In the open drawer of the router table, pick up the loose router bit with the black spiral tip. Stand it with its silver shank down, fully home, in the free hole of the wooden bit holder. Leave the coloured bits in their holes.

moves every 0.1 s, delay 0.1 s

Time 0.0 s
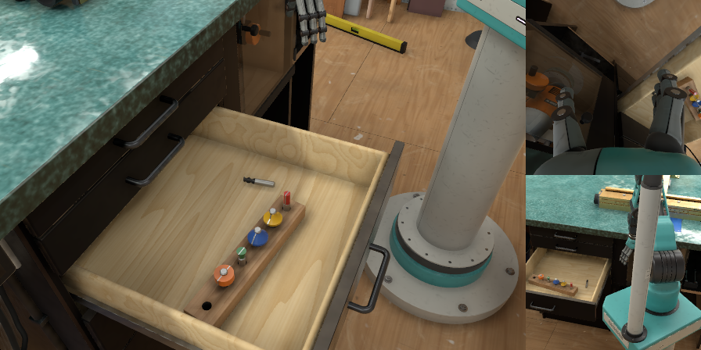C545 R519610471501600500534499406106t500436622i519562623m500562623r481562623

hold
R499502494500499500500t500503500i500496500m500496500r500496500
R497506485500496500500t500507500i500493500m500493500r500493500
R495511473500493500500t500510500i500490500m500490500r500490500
R493515464500491500500t500511499i500490499m500490499r500490499
R492517456500490500500t500506500i500501500m500501500r500501500
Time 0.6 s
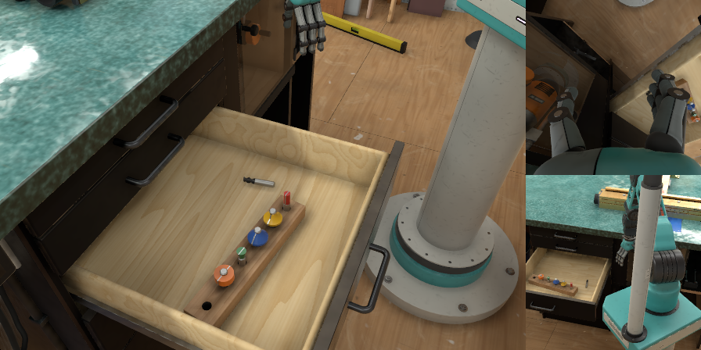C545 R517614461501600500543499410091t500446622i519552624m500552624r481552624

R491519452500489500500t500509502i500496501m500496501r500496501
R491519450500488501500t500496500i500498500m500498500r500498500
R491519450500488501500t500499499
R491520450500488500500t500501498i500498499m500498499r500498499
R491520450500488500500i500499500m500499500r500499500
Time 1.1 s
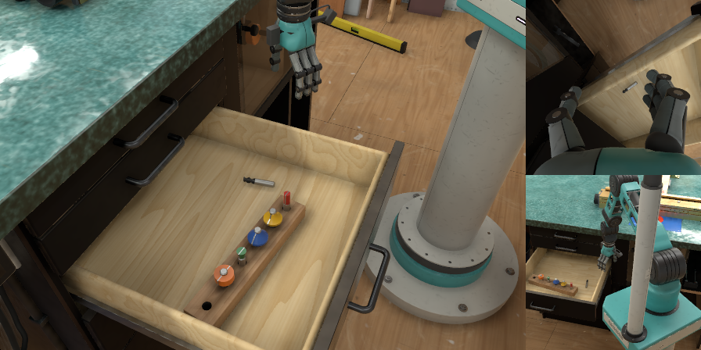C545 R512624435501600500561500421086t500448622i519549623m500549623r481549623

R491520450499489500500t500513501i500494501m500494501r500494501
R491519450499489500500t500526500i500486501m500486501r500486501
R491519450500489501500t500499500i500501500m500501500r500501500
R491519450500489501500t500493499i500504499m500504499r500504499
R492520452500489500500
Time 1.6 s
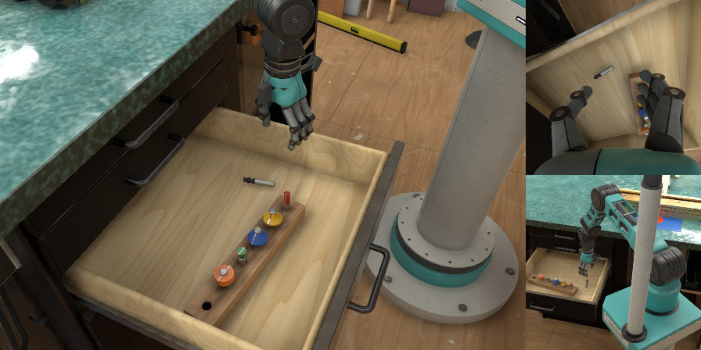C545 R506635409500600500576500435072t500458623i519544624m500544624r481544624

R492520453500489500500
R492520455500492501500
R492520458499495501500
R493521462499498500500
R493521464
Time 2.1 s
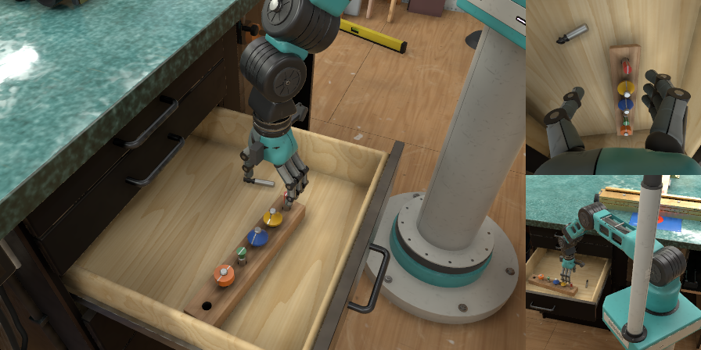C545 R502646386500600500584500445081t500452622i519547623m500547623r481547623

R495517470500499500500
R496513478
R497508486
hold
R499500498
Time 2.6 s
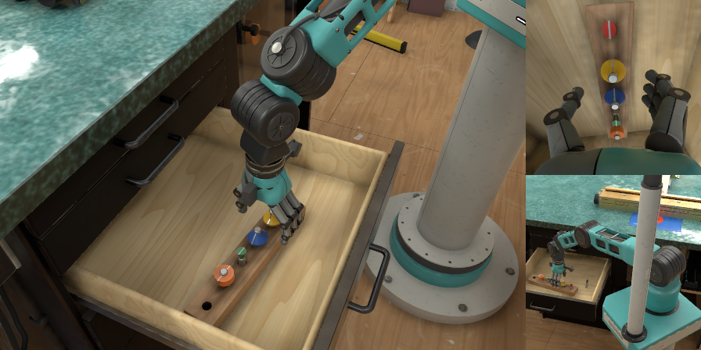C545 R500652376500600501584500446081t500451622i519547623m500547623r481547623

hold
hold
R500502500
R501509501
R503517503500501500500
R502518503
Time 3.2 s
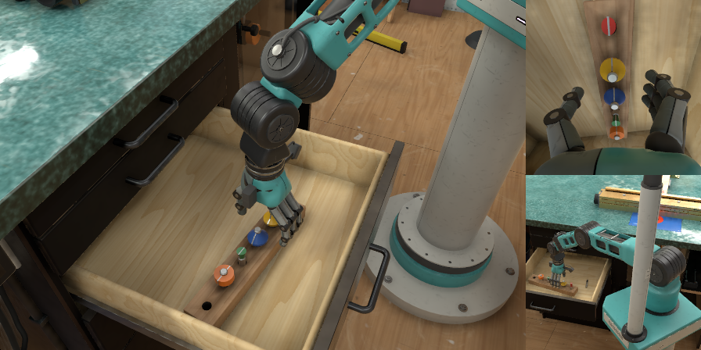C545 R500654376500600500584500446081t500451622i519547623m500547623r481547623

R501517502
R500516501
R500514501
R500508500
hold
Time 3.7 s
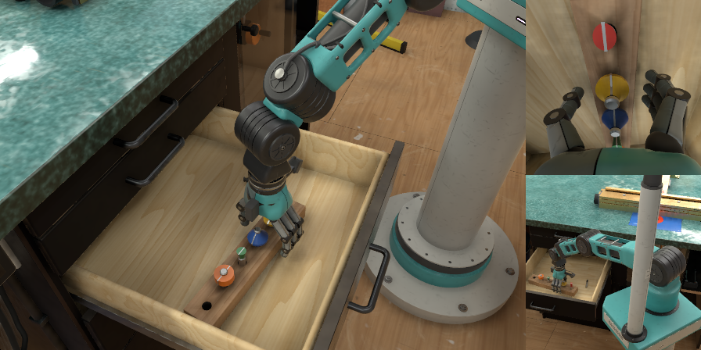C545 R500663377500600500584500445081t500451622i519547623m500547623r481547623

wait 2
Rt500505500i500497500m500497500r500497500
R500500500500501500500t500506500i500495500m500495500r500495500
hold
Ri500495500m500495500r500495500
Ri500495500m500495500r500495500
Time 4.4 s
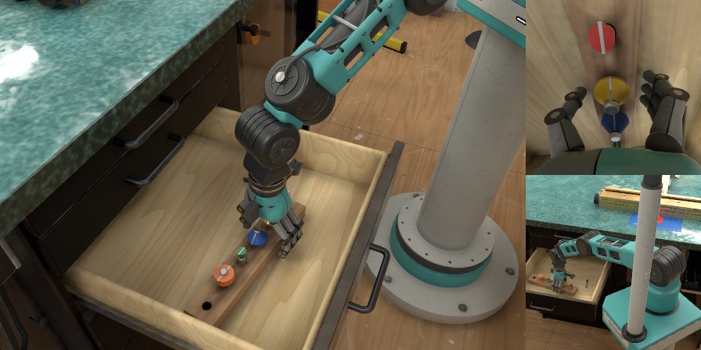C545 R500663377500600500583500444072t500456622i519543623m500543623r481543623

Ri500495500m500495500r500495500
Rt500502500i500495500m500495500r500495500
Rt500503500i500495500m500495500r500495500
Rt500504500i500495500m500495500r500495500
Rt500504500i500495500m500495500r500495500
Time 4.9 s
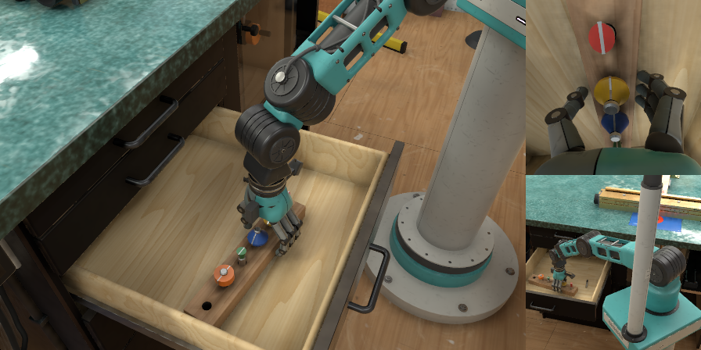C545 R500663377500600500583500444063t500458622i519536623m500536623r481536623

Rt500504500i500495500m500495500r500495500
Rt500504500i500495500m500495500r500495500
Rt500504500i500499500m500501500r500501500
Rt500505500i500501500m500501500r500501500
Rt500505500
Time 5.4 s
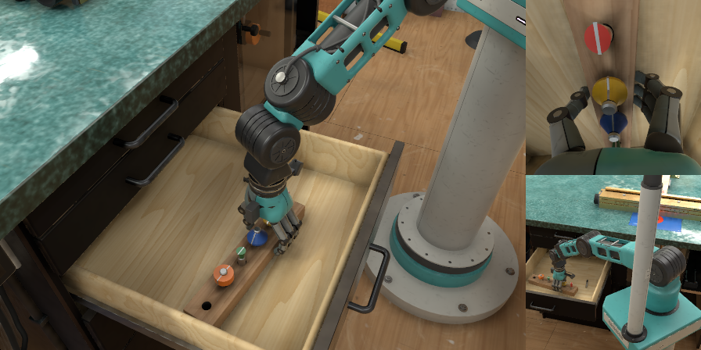C545 R500663377500600500583500444055t500462622i519532623m500532623r481532623

Rt500503500i500498500m500497500r500497500
Rt500509499i500494499m500494499r500494499
Rt500515498i500490499m500491499r500490499
Rt500516497m500491499
R500500500t500517497i500490499m500490499r500490499
hold
Rt500517497
hold
R502500504
R506500510
R509501515
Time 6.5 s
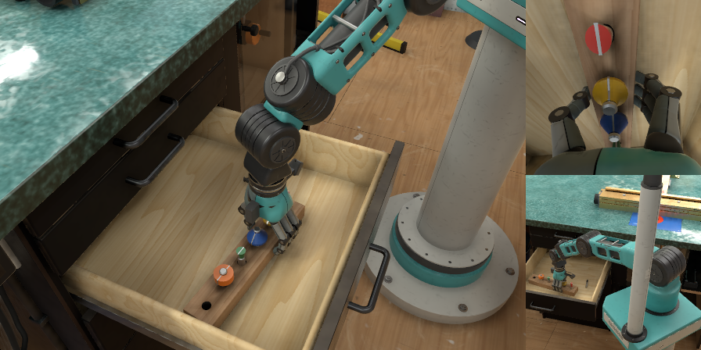C545 R501663378500600500583500444051t500465622i519531623m500531623r481532623

R510501515
R507500512
hold
hold
hold
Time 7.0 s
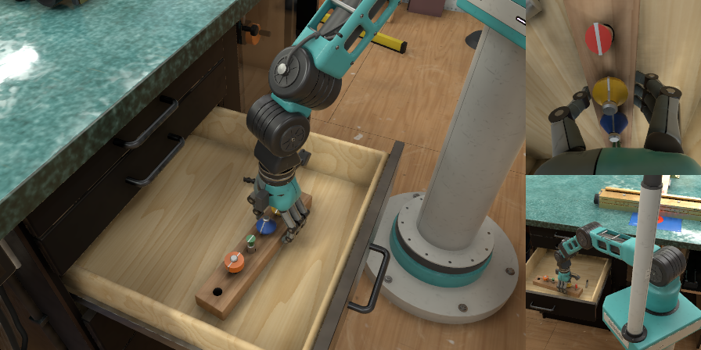C545 R504663383500600500583500444051t500465622i519531623m500531623r481532623

Rt500513498i500493499m500493499r500493499
Rt500504500i500498500m500498500r500498500
Rt500499500i500501500m500501500r500501500
hold
Rt500499500i500501500m500501500r500501500
Rt500499500i500501500m500501500r500501500
Rt500497500i500503500m500503500r500503500
Rt500493500i500507500m500507500r500507500
Rt500491500i500510500m500510500r500510500
Rt500491500i500511500m500510500r500510500
Rm500507500
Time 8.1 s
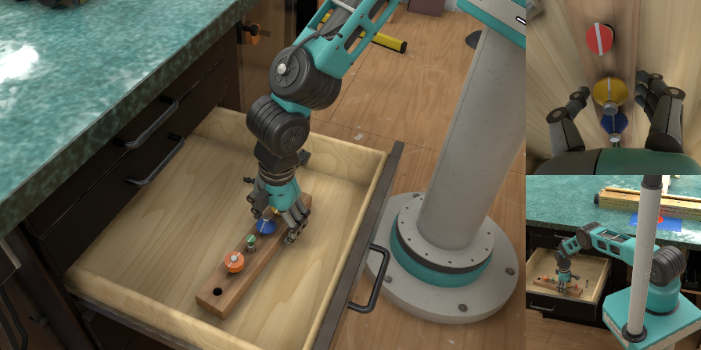C545 R504663383500600500583500444068t500457622i519540623m500540623r481541623

hold
hold
hold
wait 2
R500493500
R500484500
